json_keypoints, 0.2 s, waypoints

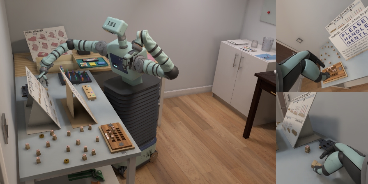R 601 -311 35, -5 64 -77, 100 8 0, 15, tips 12 20 105, 12 58 105, 6 36 62. L 400 400 362, 1 0 -100, -100 0 -1, 10, tips 13 -23 105, 13 -56 106, 6 -36 62. Base. Camera 1427 1553 970, -63 -64 -44, -73 68 5
{"right": {"points": [607.4, -387.7, 126.8, 583.5, -312.4, 34.8, 618.4, -309.5, 34.8], "thumb": [12.2, 19.7, 104.5], "index": [12.4, 58.4, 105.0], "middle": [5.7, 36.3, 61.8]}, "left": {"points": [399.1, 400.1, 481.8, 384.9, 399.7, 361.7, 415.1, 399.8, 361.9], "thumb": [13.1, -23.3, 104.7], "index": [13.1, -55.6, 105.8], "middle": [5.6, -36.4, 61.9]}, "base": [0.0, 0.0, 0.000]}

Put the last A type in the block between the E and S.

{"right": {"points": [607.4, -388.2, 116.7, 583.5, -312.9, 24.7, 618.4, -310.0, 24.7], "thumb": [12.2, 19.8, 104.5], "index": [12.3, 58.4, 104.9], "middle": [5.7, 36.4, 61.9]}, "left": {"points": [399.3, 399.9, 481.8, 384.9, 399.6, 361.6, 415.5, 399.8, 361.9], "thumb": [13.2, -23.0, 104.7], "index": [13.1, -55.3, 105.8], "middle": [5.6, -36.4, 62.1]}}
